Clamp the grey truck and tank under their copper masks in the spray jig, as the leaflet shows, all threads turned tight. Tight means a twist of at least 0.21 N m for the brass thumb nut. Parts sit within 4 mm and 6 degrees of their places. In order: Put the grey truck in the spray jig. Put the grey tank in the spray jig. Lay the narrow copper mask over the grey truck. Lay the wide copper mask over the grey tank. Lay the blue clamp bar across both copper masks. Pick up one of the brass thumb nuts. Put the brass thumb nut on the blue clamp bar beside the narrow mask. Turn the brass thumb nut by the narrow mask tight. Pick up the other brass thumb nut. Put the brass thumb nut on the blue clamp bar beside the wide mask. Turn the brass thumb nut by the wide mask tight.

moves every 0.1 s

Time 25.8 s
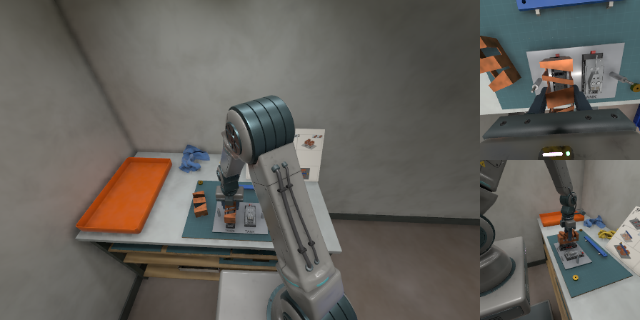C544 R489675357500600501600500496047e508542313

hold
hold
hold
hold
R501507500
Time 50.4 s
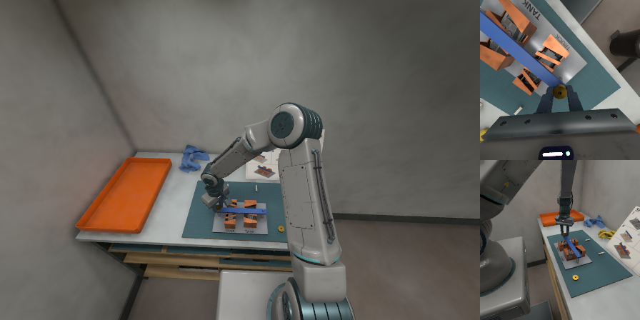C544 R474677358500600501430500428027e530555334

R500501500500514500500
R500501500500529500500
R500501500500542500500
R501501500500551500500
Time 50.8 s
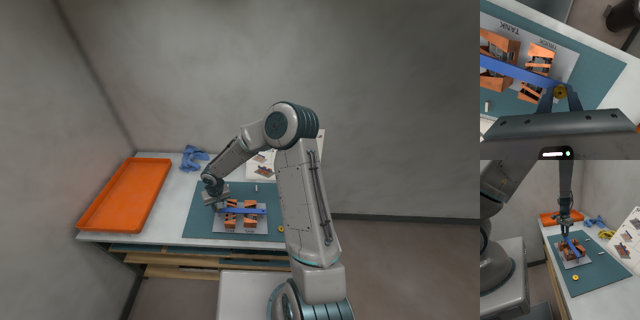C544 R474677358499600501405500469027e527553332

R501501500500556500500
R501501500500556500500
R501501500500556500500
R501501500500556500500
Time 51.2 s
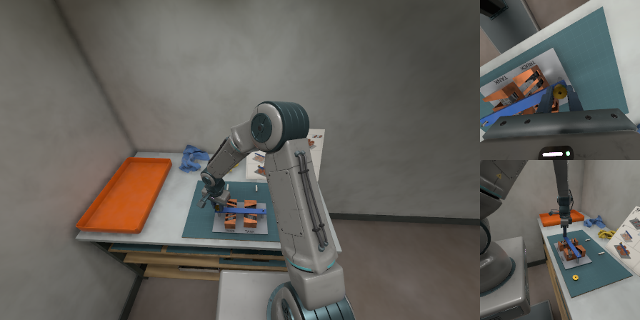C544 R474677358500600501414499550027e519549327

R501501500500555500500
R501501500500555500500
R501501500500556500500
R501501500500556500500
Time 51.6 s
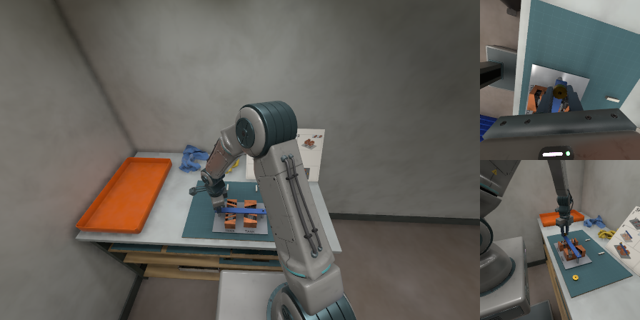C544 R474677358499600501470499595027e512547322

R501501500500555500500
R501501500500555500500
R501501499500556500500
R501501499500556500500
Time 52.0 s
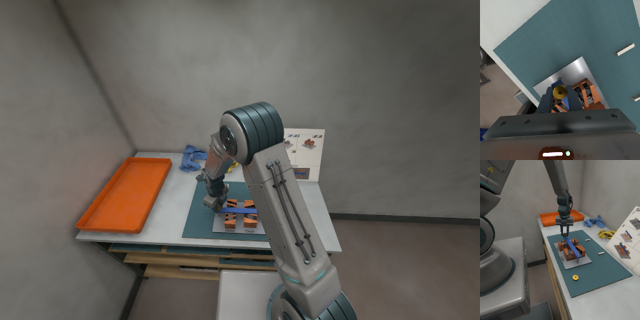C544 R474677357499600501559500580027e505546317

R501501499500555500500
R501501500500555500500
R501501500500556500500
R501501500500556500500
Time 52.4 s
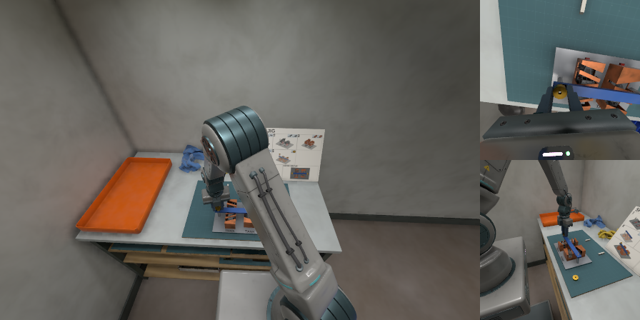C544 R474677357499600501600501509027e498547312

R500501500500555500500e479504487
R500501500500555500500
R500501500500556500500
R501501500500556500500
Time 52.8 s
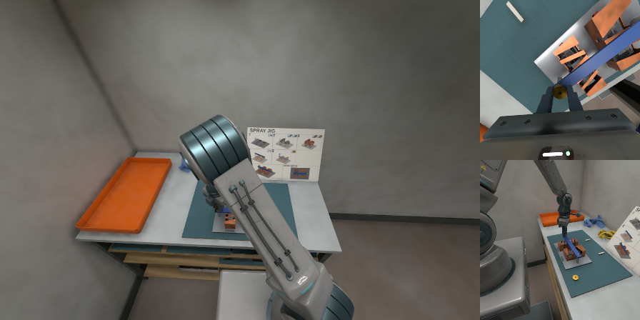C544 R474677357499600501573501432027e489548307

R501501500500555500500
R501501500500555500500
R501501500500555500500
R501501500500555500500
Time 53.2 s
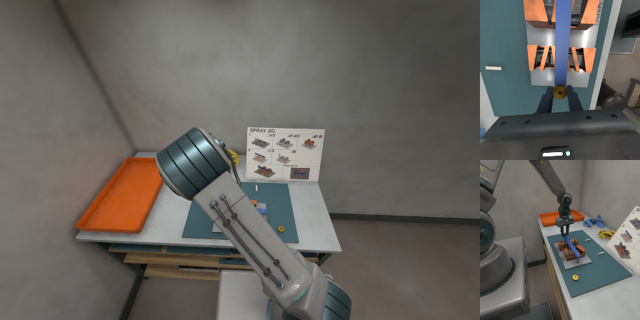C544 R474678357499600501499501400027e482551302

R501501500500556500500
R501501500500556500500
R501501500500555500500
R501501500500554500500
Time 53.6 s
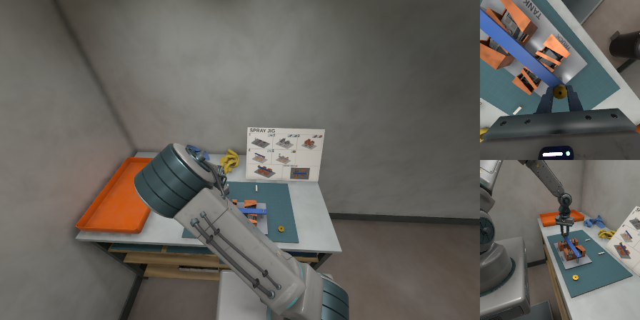C544 R474678357499600501425500434027e474555296

R501501500500546500500e482514489
R501501500500535500500
R501501500500520500500
hold
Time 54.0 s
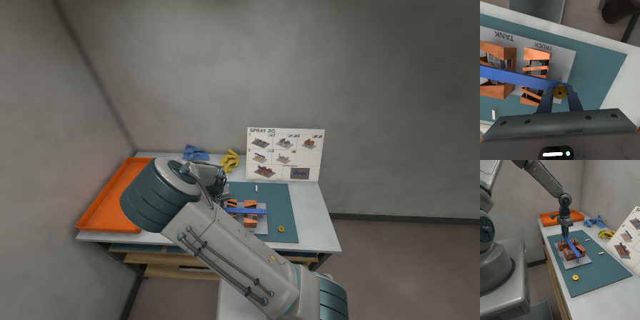C544 R474678357499600501404499472027e469560293

hold
R501501500500500500510
R501501500500500500508
R500501500500497500500
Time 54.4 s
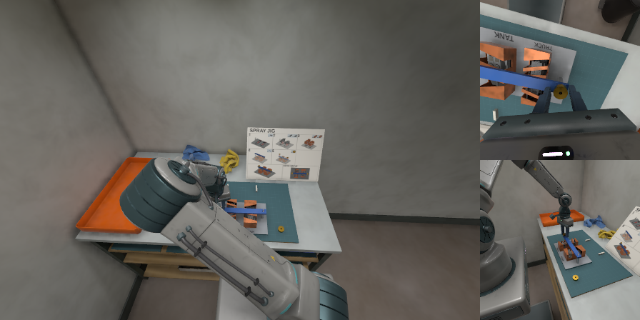C544 R474678357499600501404499472035e468560293

R500500500500485500500
R500499500500471500500
R501499499500458500500
R501500499500448500500
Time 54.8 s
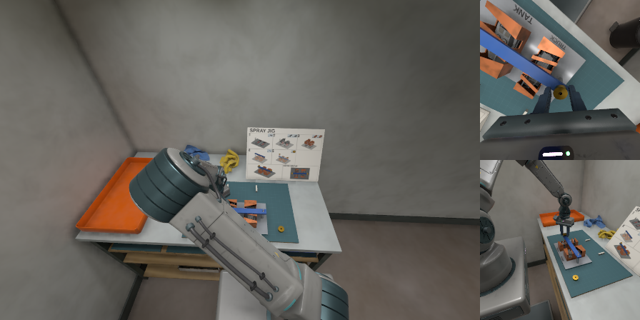C544 R474678357499600501429500429035e472557295

R500500500500444500500
R500500500500444500500
R500499500500444500500
R500499500500443500500
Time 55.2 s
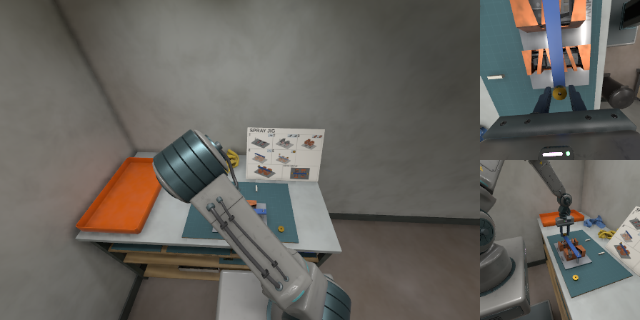C544 R474678357499600501507501400035e480552301

R500500501500443500500
R500500500500444500500
R500500500500444500500
R501500500500444500500
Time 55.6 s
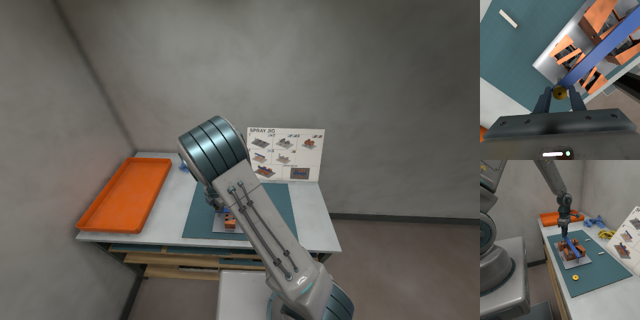C544 R474678358499600501580501440035e489549307

R500500500500444500500
R500500499500444500500e514497509
R500500500500443500500
R500499500500443499500
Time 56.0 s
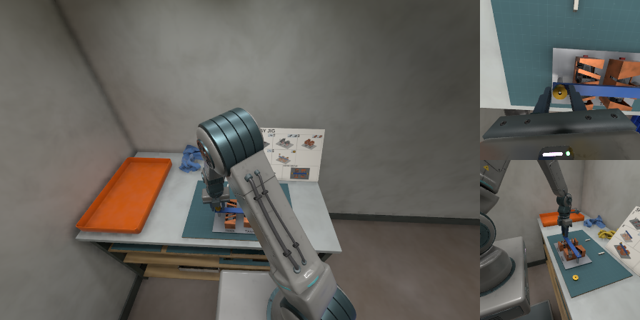C544 R474678358499600501598500521035e496547311

R501499500500444499500
R500500500499444500500
R500500500499444500500
R501500500500444500500
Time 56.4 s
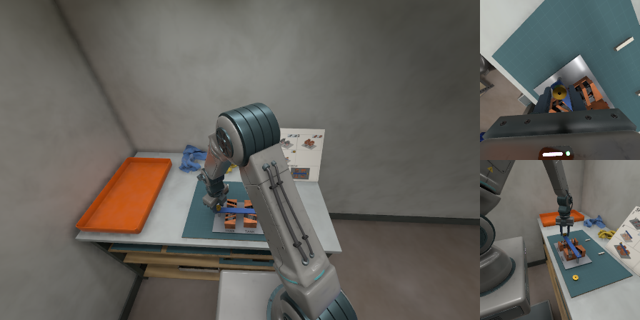C544 R474678357500600500548500588035e503547316

R500500499500444500500
R500500500500444500500
R500500500500444500500
R500500500500444500500
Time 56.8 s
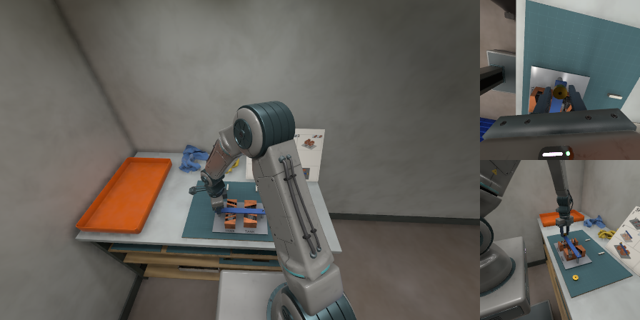C544 R474678357500600501476499597035e511547321

R500500500500444500500
R500500500500444500500
R501500500500443500500
R500500500500444500500
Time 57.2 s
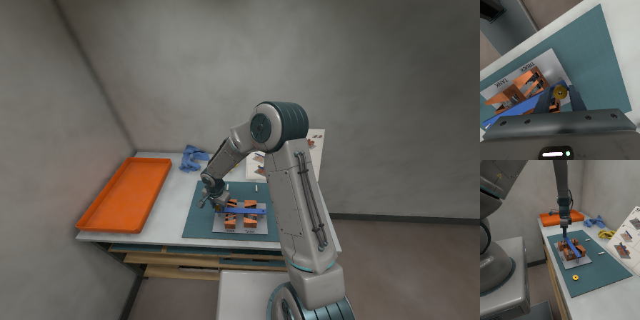C544 R474678358500600501406499535035e519549327

R500500500500449500500e515506510
R500500500500455500500
R500500500500467500500
R500500500499480500481
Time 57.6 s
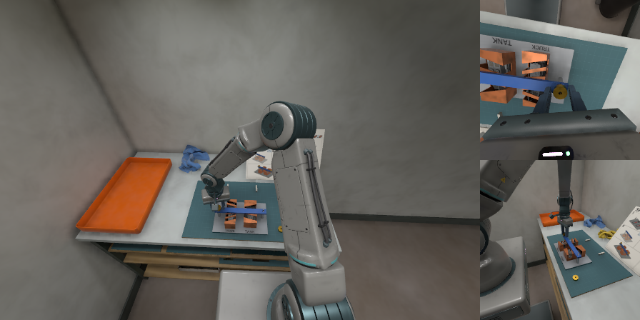C544 R474678358500600501403500477035e525552331

R500500500499491500500
hold
hold
R501500500500503500500
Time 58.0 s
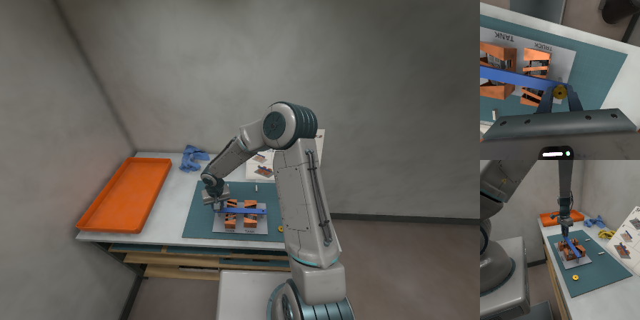C544 R474678358500600500404500472027e526553332

R501500500500515500500
R500500500500529500500
R500500500500544500500
R500500500500554500500
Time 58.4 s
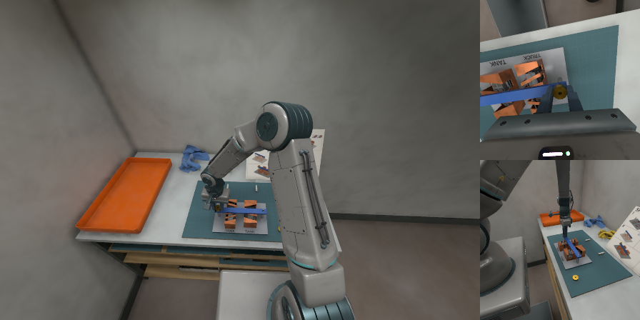C544 R474678358500600500403500524027e522551329

R500500500500558500500
R501500500500558500500
R501500500500558500500
R501500500500559500500
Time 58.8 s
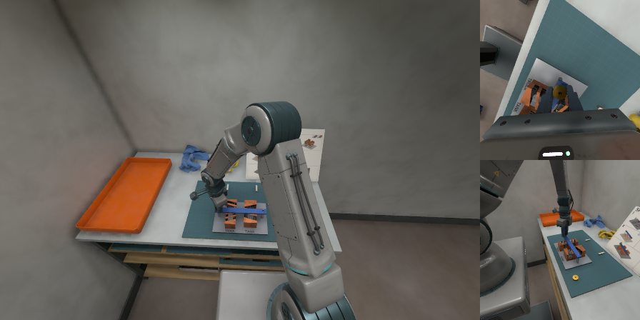C544 R474678358499600500447499585027e515548324

R500500500500559500500e478496485
R500500500500558500500
R500500500500558499500
R501500500500558500500
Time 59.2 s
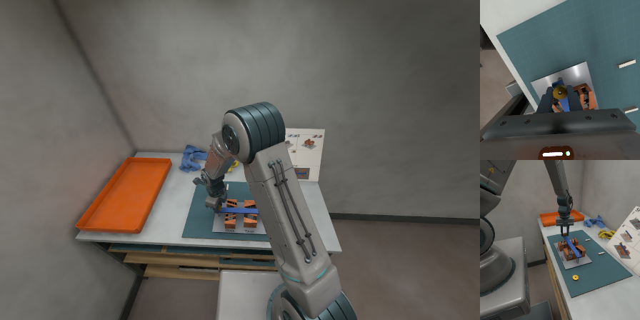C544 R474678357499600500532500595027e506547318

R501500500500558500500
R501500500500558500500
R501500500500558500500
R501500500500558500500
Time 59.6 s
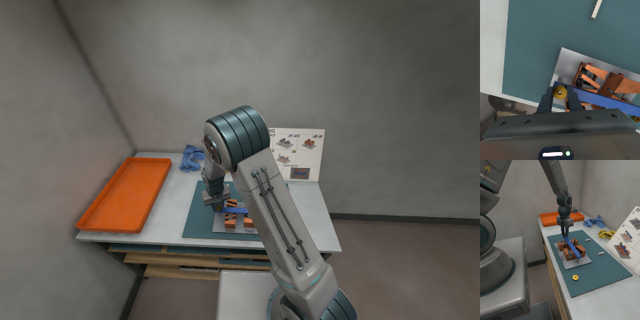C544 R474678357499600501597501525027e498547313

R501500500500558500500
R501500500500559500500
R501500500500559500500
R501500500500558500500
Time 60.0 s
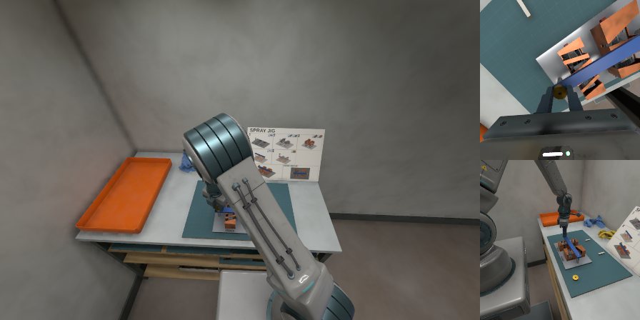C544 R474678357499600501580501441027e491548308

R501500500500558500500
R501500500500558500500
R501500500500558500500
R501500500500558500500
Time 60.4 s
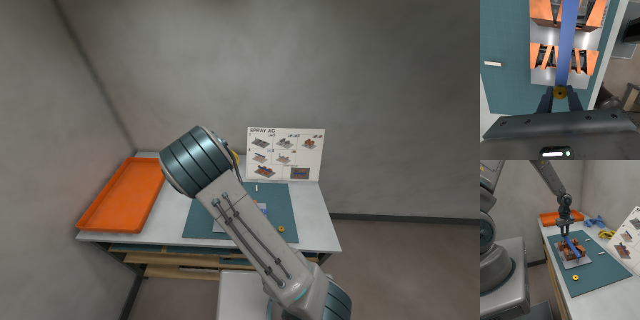C544 R474678357499600501505501400027e483551302

R501500500500558500500e478511486
R501500500500558500500
R501500500500559500500
R501500500500557499500
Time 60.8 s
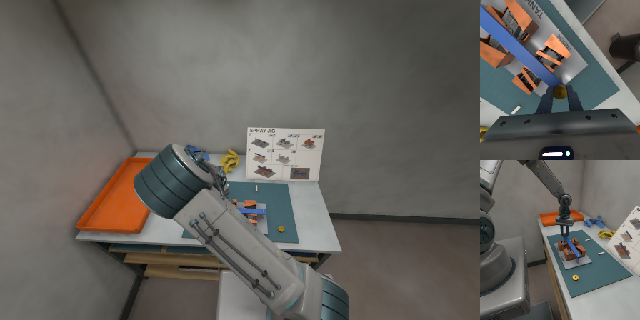C544 R474678357499600501434500425027e474556296

R501500500500548499500
R501500500500537500500
R501500500500521500500
hold
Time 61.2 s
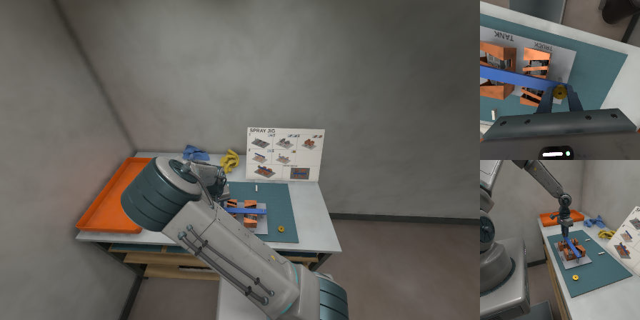C544 R474678357499600501404500472027e469560293

R501500500500501500500
hold
R501500500500500500510
R501500500500500500508
hold
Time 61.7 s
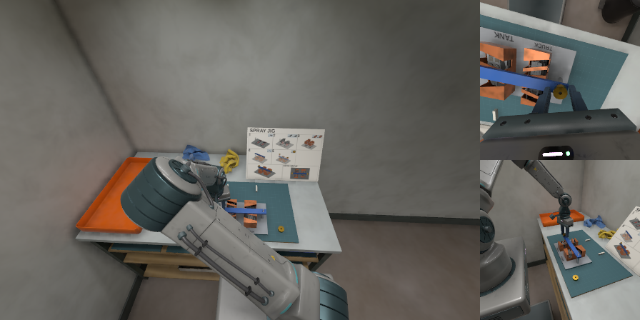C544 R474678357499600501404500472037e469560293

hold
R500500500500497500500
R500500500500485500500
R500500500500472500500
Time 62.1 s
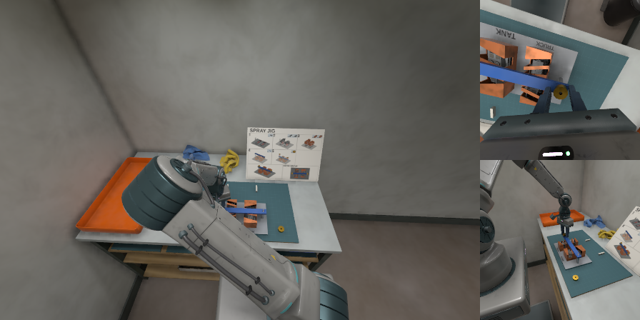C544 R474678357500600501405500468035e470559294

R500500500500458500500
R500500500500448500500e514490509
R500499500500444500500
R500499499500444500500
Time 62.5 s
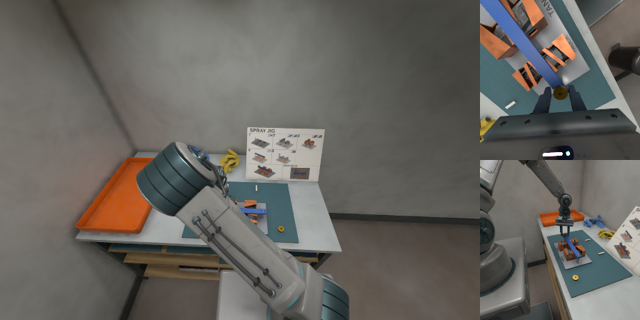C544 R474678357500600501455500411035e476554298

R500500500500444500500
R501500500500443500500
R500500500500443500500
R500500500499444500500
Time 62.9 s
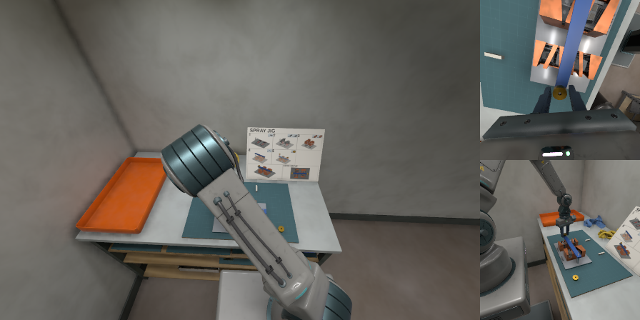C544 R474678357500600501538501408035e484550303

R500499500499444500500
R500500500500444500500
R500500500500444500500
R500500500500443500500
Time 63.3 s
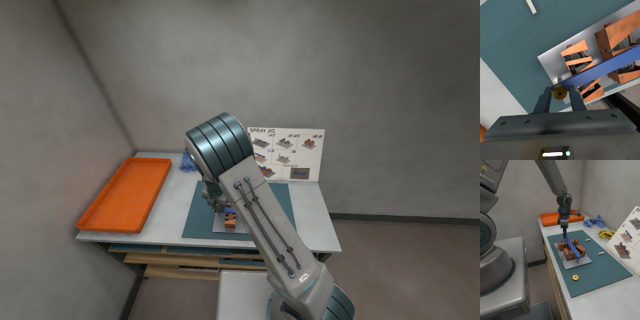C544 R474678357500600501595500468035e492548309

R500500500500443500500
R501500500500444500500
R500499500500444500500e515498510
R500499500500444500500
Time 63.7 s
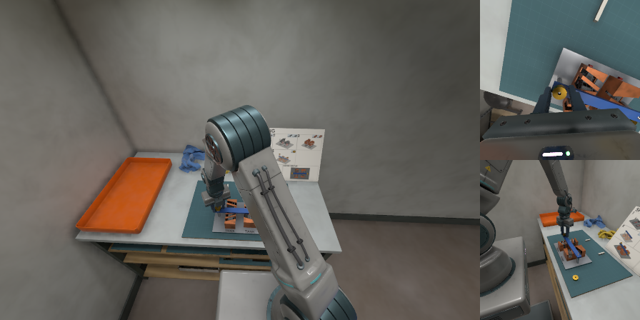C544 R474678357499600501586500551035e499547314

R500500500500444500500
R501500500499444500500
R500500500500444500500
R500500500500444500500
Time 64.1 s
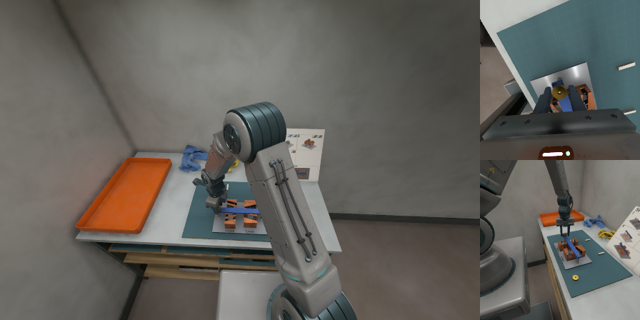C544 R474678358499600501518499598035e507547319

R500500499500444500500
R501500500500444500500
R501500500500443500500
R500500500500443500500
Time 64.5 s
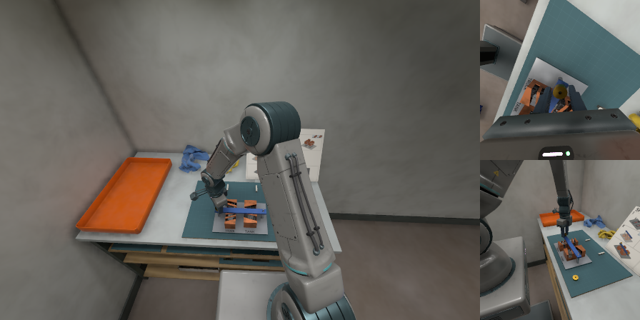C544 R474678357500600501437499578035e515548325

R500500500500444500500e515505510
R500500500500445500500
R500500500500449500500
R500500500500455500500
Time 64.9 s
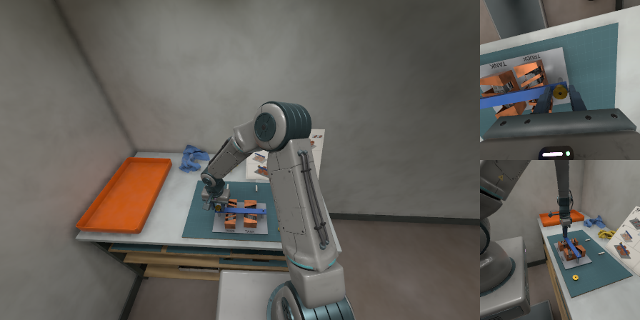C544 R474678358500600501400500507035e522551329

R500500500500467500500
R500500499500480500481
R500500500500491500500
R500500500
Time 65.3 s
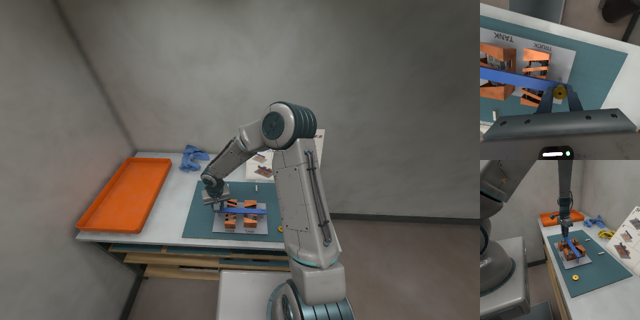C544 R474678357500600501404500473027e526552332

R500500500500500500500
R500500500500502500500
R500500500500515500500
R500500500500530500500
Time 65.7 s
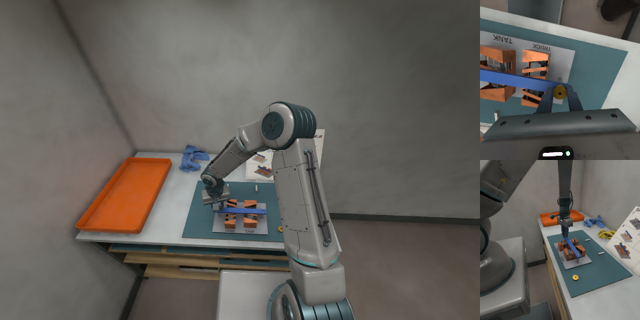C544 R474678357500600501402500481027e525552331

R500500500500544500500
R501500500500554500500
R501500500500558500500
R501500500500558500500
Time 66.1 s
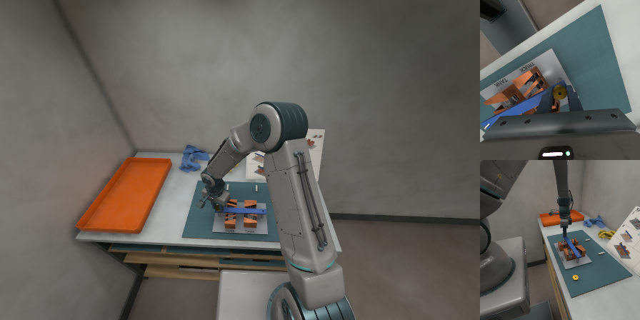C544 R474678358500600501416499554027e518549327

R501500500500558500500
R501500500500558500500
R501500500500558500500
R501500500500559500500
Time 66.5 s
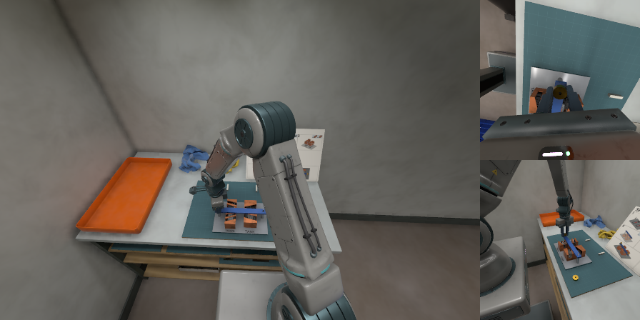C544 R474678358499600501488499599027e510547321

R501500500500559500500e478498486
R501500500500558500500
R501500500500558499500
R501500500500558499500
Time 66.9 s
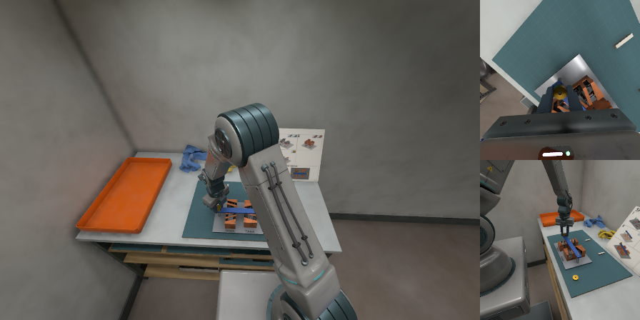C544 R474678358499600501561500579027e502547316

R501500500500558500500
R501500500500558500500
R501500500500558500500
R501500500500558500500
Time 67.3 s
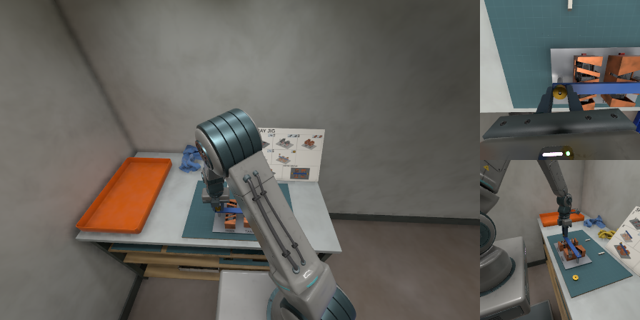C544 R474678357499600501600501503027e494548310

R501500500500558500500
R501500500500559500500
R501500500500559500500
R501500500500558500500
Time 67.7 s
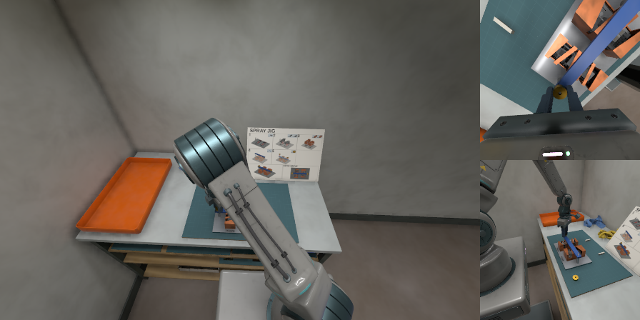C544 R474678357499600501565501424027e486550305

R501500500500558500500
R501500500500558500500
R501500500500558499500
R501500500500558499500e478514485
